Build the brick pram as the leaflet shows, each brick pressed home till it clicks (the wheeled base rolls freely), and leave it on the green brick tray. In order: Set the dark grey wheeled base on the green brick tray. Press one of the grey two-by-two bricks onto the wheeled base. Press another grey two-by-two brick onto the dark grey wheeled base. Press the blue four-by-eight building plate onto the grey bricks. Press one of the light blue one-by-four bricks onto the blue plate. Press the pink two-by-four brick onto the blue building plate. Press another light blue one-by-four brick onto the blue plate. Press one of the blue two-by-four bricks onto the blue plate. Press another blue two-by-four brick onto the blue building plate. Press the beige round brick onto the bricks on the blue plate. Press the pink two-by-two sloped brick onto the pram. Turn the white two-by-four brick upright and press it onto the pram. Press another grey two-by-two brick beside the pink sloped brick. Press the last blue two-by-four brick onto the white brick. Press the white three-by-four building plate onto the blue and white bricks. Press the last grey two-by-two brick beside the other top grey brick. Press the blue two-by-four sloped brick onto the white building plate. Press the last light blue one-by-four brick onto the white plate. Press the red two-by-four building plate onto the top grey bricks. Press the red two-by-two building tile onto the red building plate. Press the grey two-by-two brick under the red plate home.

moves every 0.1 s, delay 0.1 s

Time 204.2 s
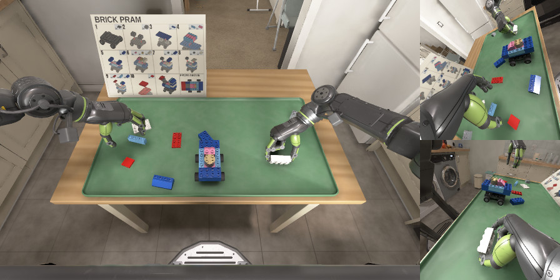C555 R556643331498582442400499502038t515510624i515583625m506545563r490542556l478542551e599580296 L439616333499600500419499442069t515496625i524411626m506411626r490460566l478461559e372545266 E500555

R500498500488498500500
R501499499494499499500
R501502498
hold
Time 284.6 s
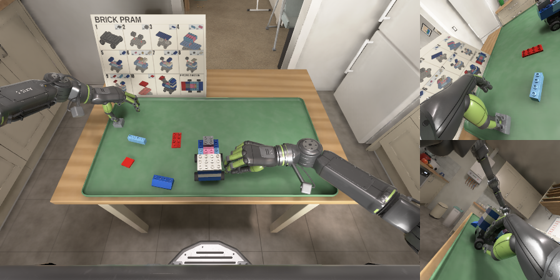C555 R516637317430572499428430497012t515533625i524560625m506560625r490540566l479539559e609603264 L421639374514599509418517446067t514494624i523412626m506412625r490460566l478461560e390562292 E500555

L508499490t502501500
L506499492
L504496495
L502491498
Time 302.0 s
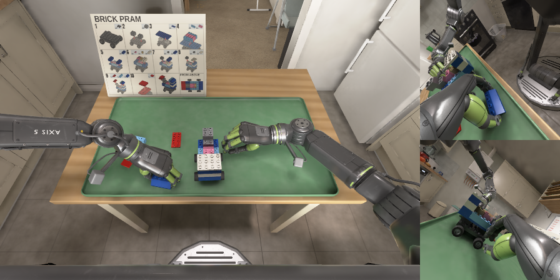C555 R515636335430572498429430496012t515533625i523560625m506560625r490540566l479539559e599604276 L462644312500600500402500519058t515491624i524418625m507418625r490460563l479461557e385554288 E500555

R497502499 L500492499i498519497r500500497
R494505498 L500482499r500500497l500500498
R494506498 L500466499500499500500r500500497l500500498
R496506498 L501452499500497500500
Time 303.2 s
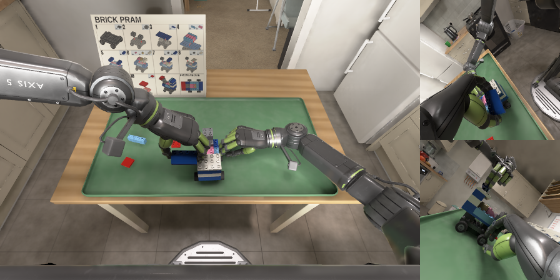C555 R512642335430571498429430497014t515533625i524563626m506560625r490540566l479539559e596606277 L489608313498600500400498498057t515491625i523419625m506419625r490458557l478459551e400527297 E500555

Ri500496499 L532509499
R498502497i500495499 L512512499500499499500
L501509500
Ri499494499
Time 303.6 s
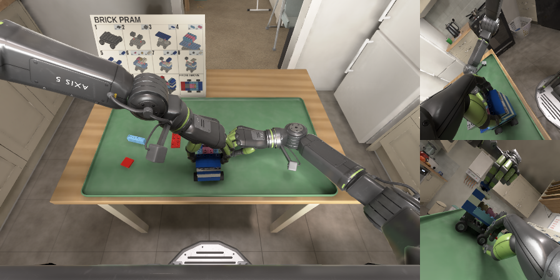C555 R512641335430571498429430496013t515533625i525562626m506560625r490540566l479539559e596606277 L498611314499600500400499495056t515491625i524420625m505419625r490458556l478459551e410525303 E500555

hold
Ri499495499
Li498513498m501521494r500499499
Ri499494498
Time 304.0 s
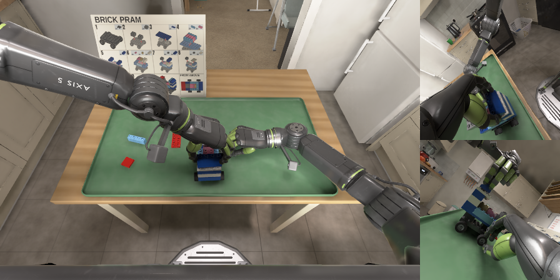C555 R512641335430571498429429497013t515533625i524562626m506560625r490540566l479539559e596606277 L499611314500600500400500495054t515490624i524423625m505418626r490457556l478459551e410525303 E500555

hold
hold
L498497499t500482498i499507499m501511498
Ri498494498 L499493499t499500500i500501500m500501500
Ri498493498 L499493499t500502500i500497500m500498500
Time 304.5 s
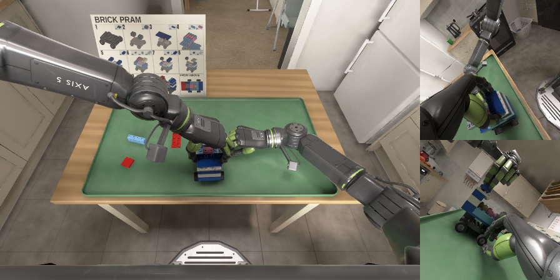C555 R512641335429571498429429497013t515533625i524561626m506560625r490540566l479539559e596606277 L498610314500600500400500495055t515491625i524423625m505417626r490457556l478459551e410525303 E500555

Lt500504500i500495500m500496500
Lt500509499i500487500m500490499r500501502l500501502
Lt500511499i500486500m501487499r500504503l501503503
Lt500507500m501493499r500502506l501502505
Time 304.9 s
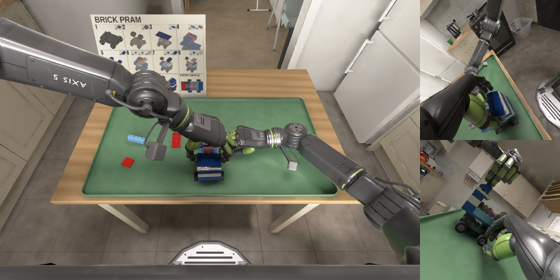C555 R512641335429571498429429497013t515533625i523561626m506560625r490540566l479539559e596606277 L498609314500600500400500495075t515499624i524411625m505407625r490459557l478460553e410524302 E500555

Ri499493498 Lt500502500i499495500r500501504
Ri500492498 Lr500500503l500500503
Lr500500502
Lr500500502l500500502
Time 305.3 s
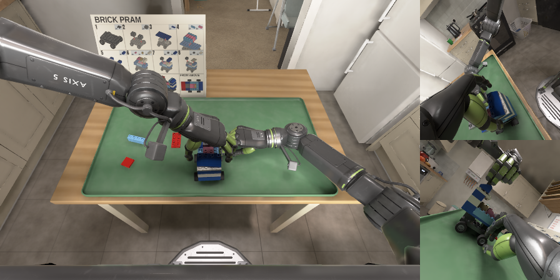C555 R512641335429571498429429497013t515533625i524561626m506560625r490540566l479539559e596606277 L498609314500600500400500495080t515501624i524406625m506405625r490460562l478461557e410524302 E500555

Lr500500502
Ri498492497 Lr500500502l501500502
L500501500500501500500r500500502
L499503501500502500500r500500502l500500501
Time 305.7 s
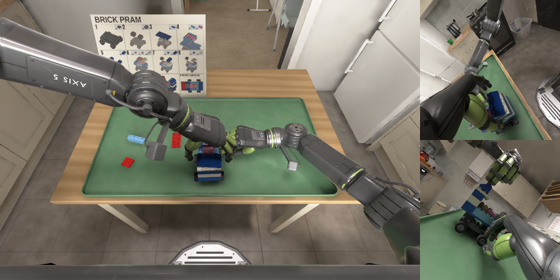C555 R512641335429571498429429497013t515533625i524561625m506560625r490540566l479539559e596606277 L498610314499600500400500495080t515501624i523406625m506405625r490460565l479461559e410525303 E500555

L499505501500503500500
L499507501501503500500
L499506501
Ri498492498 L499504500500501500500
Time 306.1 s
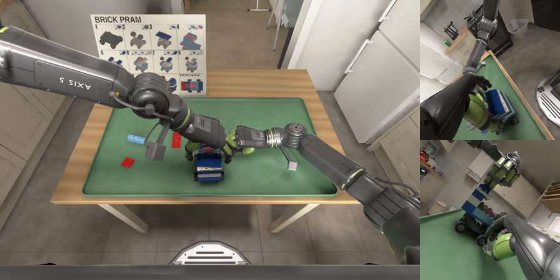C555 R512641335429571498429429497012t515533625i524561625m506560625r490540566l479539559e596606277 L498612314499600501400499499080t515501624i523406625m506405625r490460566l478461559e409528303 E500555

hold
hold
Ri499491497 L500499499
hold
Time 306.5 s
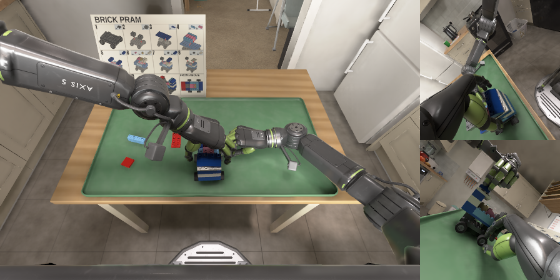C555 R512641335429571498429429496013t515533625i523561626m506560625r490540566l479539559e596606277 L498613315499600501400499499080t515501624i523406625m506405625r490460566l478461559e409529304 E500555

hold
hold
Lt500493500i500506500m500505500
hold
Lt500493500i500506500m500505500
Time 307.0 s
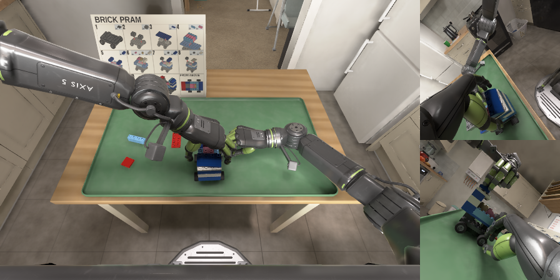C555 R512641335429571498429429497012t515533625i524560625m506560625r490540566l479539559e596606277 L498613315499600501400499499074t515498624i523409625m506408625r490460566l478461559e409528304 E500555

Lt500494500i500506500m500505500
Lt500494500i500506500m500505500
Lt500495500i500506500m500505500
Lt500500501i500501500m500505500
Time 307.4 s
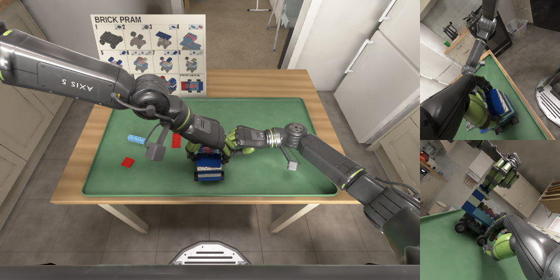C555 R512641335429571498429429497012t515533625i524560625m506560625r490540566l479539559e596606277 L498613315499600501400499500062t515491624i524416625m506414625r490460566l478461559e409528304 E500555

Lm500505500
Lt501487500i500505500r500500499l501500499
Lt502472496i499512499m500509498r500500497l501500498
Lt503461491i499518498m500514497l501500497
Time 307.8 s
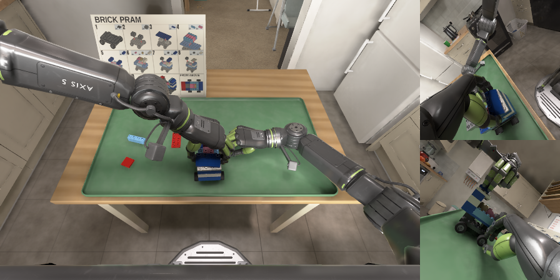C555 R512641335429571498429429497012t515533625i524560625m506560625r490540566l479539559e596606277 L498613315499600501400499500059t515490625i524417625m506416625r490460565l479461559e409528304 E500555

Lt502464492m500516497r500500497
L500499499t502464491i499520497m500518496r500500497l501500497
L500497499r500500497
L500496499500499500500r500500497l500500498
L500497498500496500500r500500497l500500498
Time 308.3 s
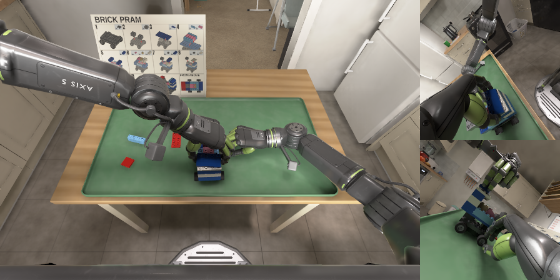C555 R512641335429571498429429497012t515533625i524560625m506560625r490540566l479539559e596606277 L498612315499600501400499499057t515489624i524417625m507416625r490460561l480461555e409528303 E500555

L500498497500496500500
L500498497500498500500r500499498l500499498
L500499499
Ri499492497
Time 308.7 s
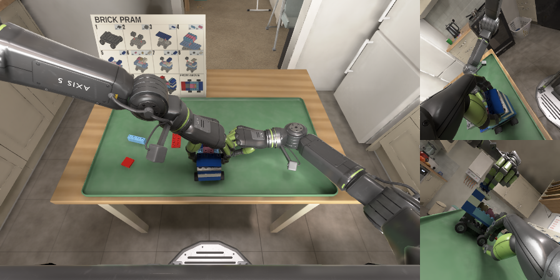C555 R512641335429571498429429496012t515533625i524560625m506560625r490540566l479539559e596606277 L498612314499600501400499495057t515489624i524417625m507416625r491460558l479460553e410525303 E500555

Lt504464492r499499499l500499499
hold
Ri499491498
Lr500499499l500499499
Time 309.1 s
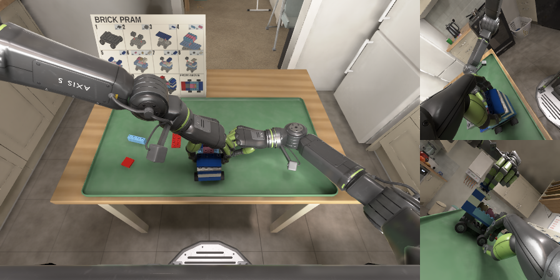C555 R512641335429571498429429497012t515533625i524561625m506560625r490540566l479539559e596606277 L498612314499600501400499495057t515489624i524417625m507416625r490459557l478459551e410525303 E500555

hold
hold
L501501498500498500500e511485499
L500502498501497500500e520474498
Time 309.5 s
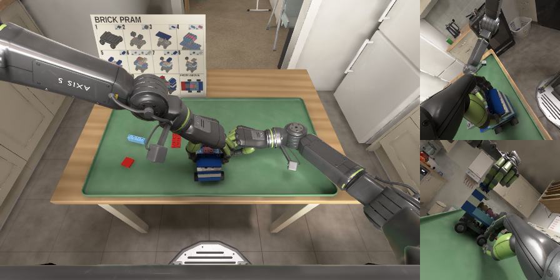C555 R512641335429571498429429497012t515533625i524560626m506560625r490540566l479539559e596606277 L498612314500600500400500494057t515489624i524417625m507416625r490458556l478458551e412523303 E500555

Ri498492497 L500501498501498500500e515480498
L500501499e507493500
L499502499
L499502500
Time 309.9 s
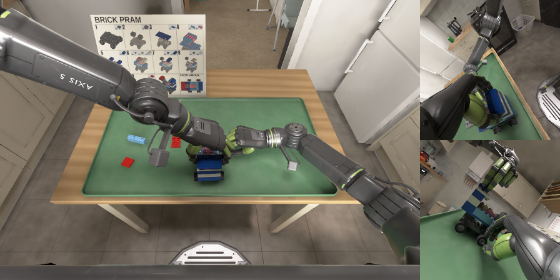C555 R512641335429571498429429497012t515533625i524560625m506560625r490540566l479539559e596606277 L498613314500600501400500492057t515489624i524417625m507416625r490458556l478458551e416518303 E500555

hold
hold
hold
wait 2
L498501499500501500500
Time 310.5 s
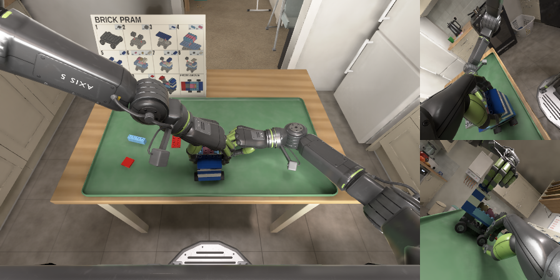C555 R512641335429571498429429497012t515533625i524560625m506560625r490540566l479539559e596606277 L498613314500600501400500492057t516489624i524417625m507416625r490458556l478458551e417518303 E500555

L497500499500502500500
L497500500500502500500
Ri498491497
L499502499500500500500
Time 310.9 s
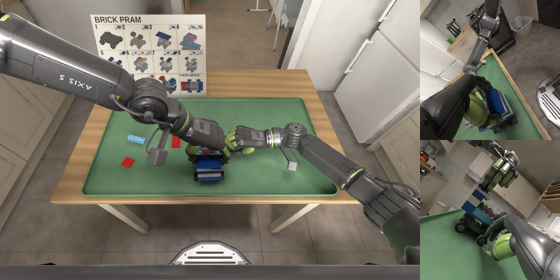C555 R512641335429571498429429497012t515533625i524560625m506560625r490540566l479539559e596606277 L498613314500600501400500495057t516489624i524417625m507416625r490458556l478458551e414520303 E500555

L500505499500499500500
L500508498
L500510498
L499510499
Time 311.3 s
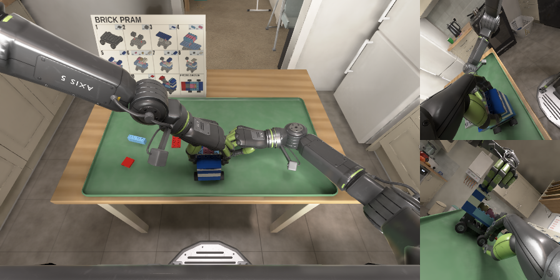C555 R512641335429571498429429496012t515533625i523560625m506560625r490540566l479539559e596606277 L498614314500600502400500493057t516490624i524417625m507417625r490458556l478458551e416519303 E500555

hold
hold
Ri499492497
L499509499t502459489i498520497m499518496r500499500
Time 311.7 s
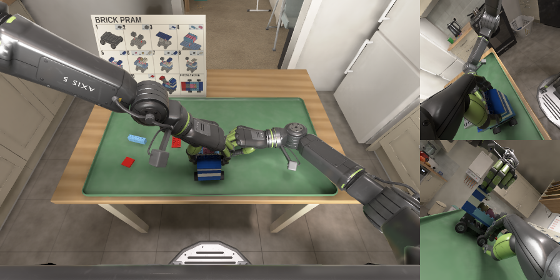C555 R512641336429571498429429497012t515533625i523560625m506560625r490540566l479539559e596606278 L498614314500600502400500493057t516490624i524418625m507417625r490458556l478458551e416519304 E500555

L499512499499500503500t503456488i498522497m499520496
L500516499500500504500
L500516498501500503500
L498515498501500501500t503455487
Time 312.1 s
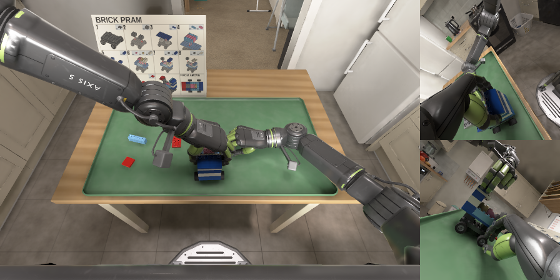C555 R512641336430571498429430496012t515533625i523560625m506560625r490540566l479539559e596606278 L499615314497600503400498493057t515491624i524419625m506419624r490457556l478458551e424514304 E500555

L497513499499500498500
L496513501497500495500
Ri499492498 L496513501496500496500e479528507
L497512501e489520505
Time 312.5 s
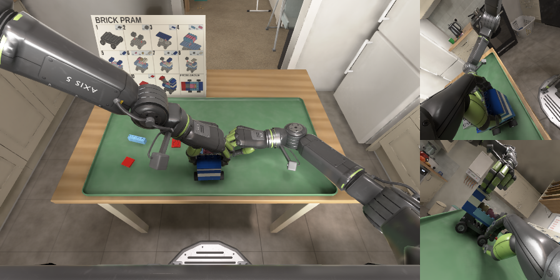C555 R512641336430571498429430496012t515533625i523560625m506560625r490540566l479539559e596606278 L499616314503600501400503493057t515490624i524418625m506418624r490457556l478458551e418519304 E500555

L499512500499501502500e507504504
L499511499500500503500e521489502
L498504499501500503500e516487499
L498497500e502494498
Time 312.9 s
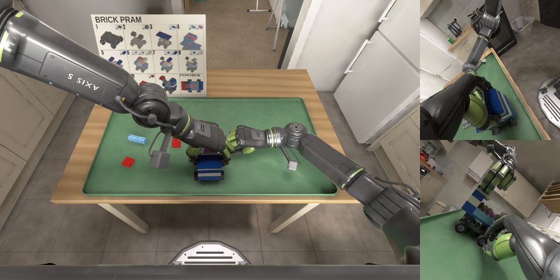C555 R512641336429571498429429496012t515533625i524560625m506560625r490540566l479539559e596606278 L498615314500600502400500493057t515490624i524418625m506418624r490457556l478458551e420515304 E500555

L498497500e498499499
Le499499500
hold
hold
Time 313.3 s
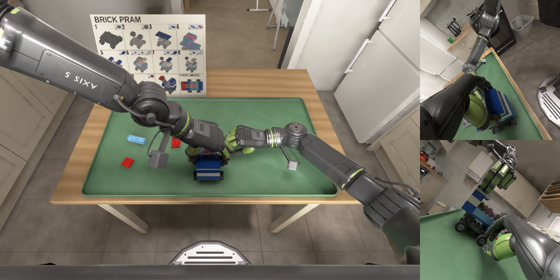C555 R512641335429571498429429497012t515533625i524561626m506560625r490540566l479539559e596606277 L498615314500600502400500494057t514490624i524418625m506417625r490457556l478458551e420515302 E500555

L500498498
hold
hold
hold
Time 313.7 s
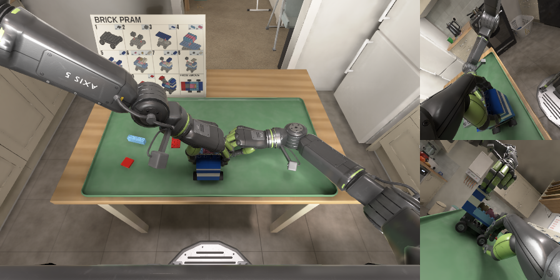C555 R512641335429571498429429496013t515533625i524561626m506560625r490540566l479539559e596606277 L498615314500600502400500494057t514490624i524418625m506417625r490457556l478458551e420515302 E500555

Lt504464492i498518497m500517496
Ri498491497 Lt501486499i499507500m500507499
Lt500501500i500499500m500499500
Lt500503500i500497500m500497500
Lt500504500i500495500m500495500
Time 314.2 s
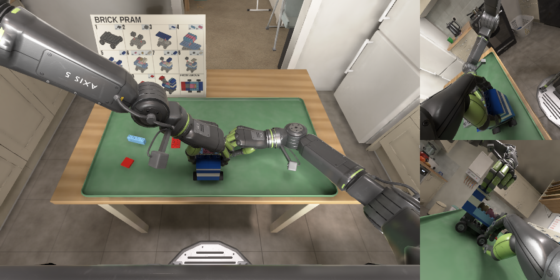C555 R512641335429571498429429496013t515533625i523561626m506560625r490540566l479539559e596606277 L498615314500600502400500494061t514492624i524417625m506416625r490457556l478458551e420515302 E500555

Lt501512499i500487500m500487500r500502504l500501501
Lt501509500i500492500m500491500r500501504l501502505
Lt501504500i500497500m500497500r500503504l500501504
Ri499491497 Lt501498501r500501505l500500505
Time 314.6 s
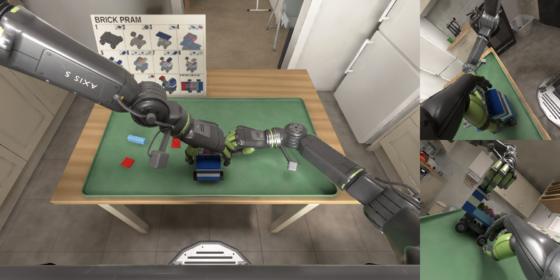C555 R512641335429571498429429497012t515533625i523560625m506560625r490540566l479539559e596606277 L498614314499600502400500494081t515502624i524406626m506405625r490459560l478460554e420515303 E500555

L499495499r500501505l500501504
L499489499t500498500m500501500l501501504
L500484499r500500502
L500483499r500500501
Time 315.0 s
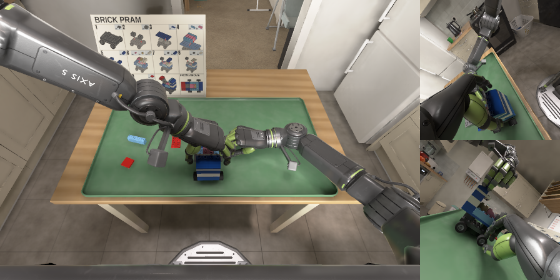C555 R512641335429571498429429497012t515533625i524560625m506560625r490540566l479539559e596606277 L498611314499600502400499493076t515499624i524408626m506407625r490460565l479461559e418514301 E500555

L499488499r500500501
hold
hold
hold
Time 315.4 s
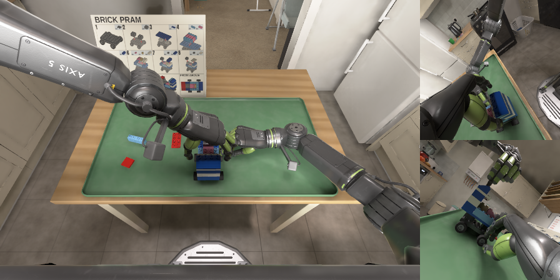C555 R512641335429571498429429497012t515533625i524560625m506560625r490540566l479539559e596606277 L498608314499600502400499493076t515499624i524408626m506407625r490460566l479461559e416513300 E500555

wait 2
Rm501500501 Lt500501500i499498500m500505499
Lt500505500i496494500m499522493
Lt500510500i494490499m499543472
Lt500511499i493490498m500541456
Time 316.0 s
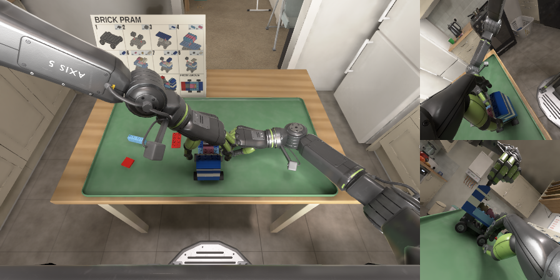C555 R512641335429571498429429497012t515533625i524560625m507560626r490540566l479539559e596606277 L498608314499600502400499493074t515502624i521403626m505422621r490460566l479461559e416513300 E500555

Rm499500499 Lt500508499i495493498m501524463
hold
Lm500502493
Lm500501494
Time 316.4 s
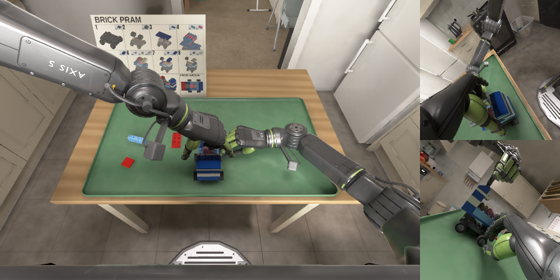C555 R512641335429571498429429497012t515533625i524560625m506560625r490540566l479539559e596606277 L498608314499600502400499493072t515512623i515394624m506456579r490460566l479461559e416513300 E500555

hold
Ri499492497
L500496500t500491501i500511502
L499490500
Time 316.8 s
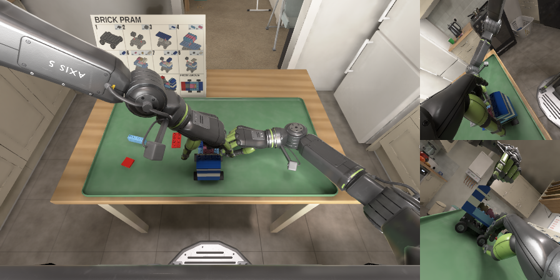C555 R512641335429571498429429497012t515533625i524560625m506560625r490540566l479539559e596606277 L498608314499600502400499493071t515512623i515394624m506457574r490460566l479461559e416514300 E500555

L491487505500501500500t500492501i500509501
Rm501501501 L476488513500502500500t500495501i500505501
L462492522500503500500t500485501i500515501m501500498r500500498l500500499
L452497528500504500500t500495501i500505501m501500500r499500500l501500500
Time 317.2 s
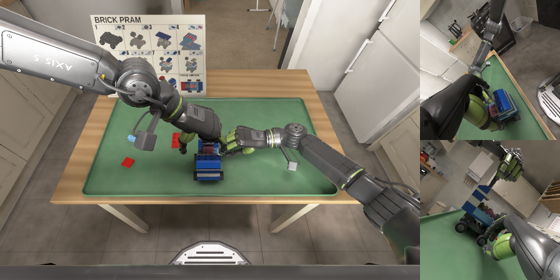C555 R512641335429571498429429497012t515533625i524560625m506560625r490540566l479539559e595606277 L491603318499600502400499495054t515501625i515407626m506457574r490460566l479461559e402521296 E500555

Ri498492498m500501500 L448499530500505500500t500489500i500510500m500500498r500499498l500500498
L447500530500506500500t500507499i500491499m500500501r500500501l500500501
L448499531500506500500
L449499531500507500500
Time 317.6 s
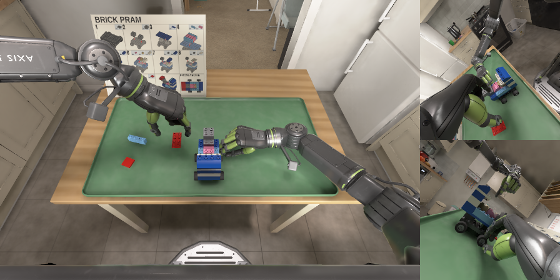C555 R512641335429571498429429497012t515533625i524560625m507560625r490540566l479539559e596606277 L469603331500600501400500503045t515495625i515412626m506457573r490460565l479461559e388533289 E500555

L449500531500507501500
Rm499501500 L448500530500507501500
L450503530500507501500
L452510528500506501500
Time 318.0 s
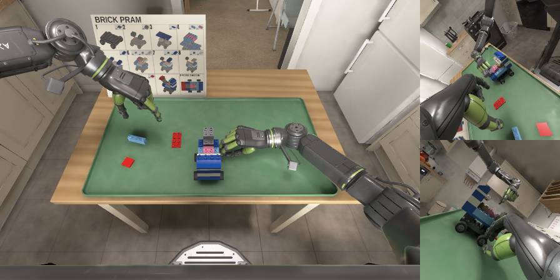C555 R512641335429571498429429497012t515533625i523560625m506560625r490540566l479539559e596606277 L446603344500600501401500513054t515500624i515406626m506457574r490460566l479461560e386540288 E500555

L464525522500506501500e510514513
L481544512500506501500e512520515
Rm501501501 L494553504500505501500e512523514
L499551500500504501500e510525511
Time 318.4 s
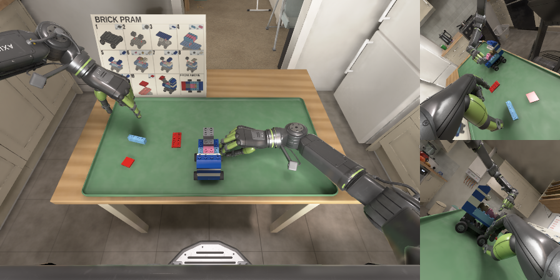C555 R512641335429571498429429497012t515533625i523560625m506560625r490540566l479539559e596606277 L433617351500600499402500522054t515501624i515406626m506457574r490460566l479461560e390548294 E500555

L501539500e509521508
L501526499501501500500e506513505
Rm500501500 L501513499e504506504
Le501505501
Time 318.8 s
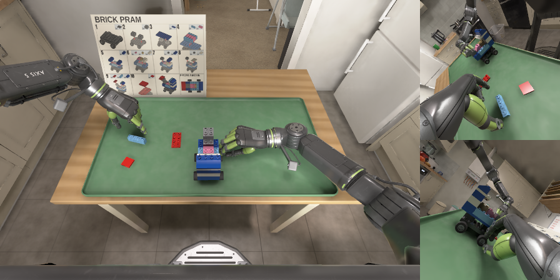C555 R512641335429571498429429497012t515533625i523560625m506560626r490540566l479539559e596606277 L433632351500600500403500525054t515501624i515406626m506457574r490460566l479461560e393554296 E500555

hold
Rm500501500
hold
hold
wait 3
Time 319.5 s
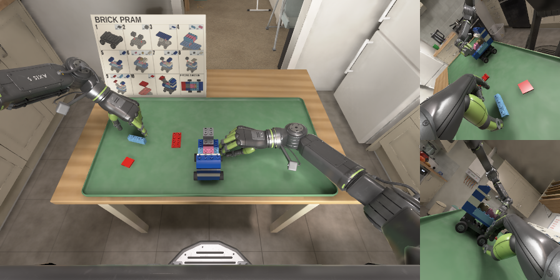C555 R512641335429571498429429497012t515533625i524560625m506560625r490540566l479539559e596606277 L433633351500600500403500525054t515501624i515406626m506457574r490460566l479461560e393555296 E500555

hold
Ri499493497 L501499499
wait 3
Ri499492498 L501506500
L501513500500501500500
L501519499
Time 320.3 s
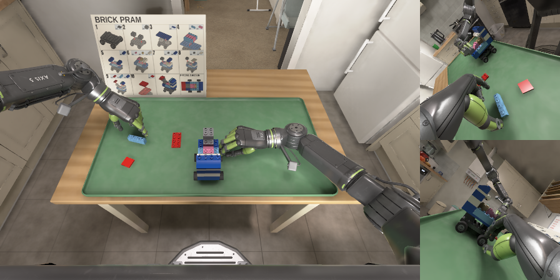C555 R512641335430571498429429497013t515533625i524561625m506560625r490540566l479539559e596606277 L433636352500600500403500525054t515501624i515406626m506457574r490460566l479461560e393556297 E500555

L501521499
L501517499
L500509499
Ri499491498
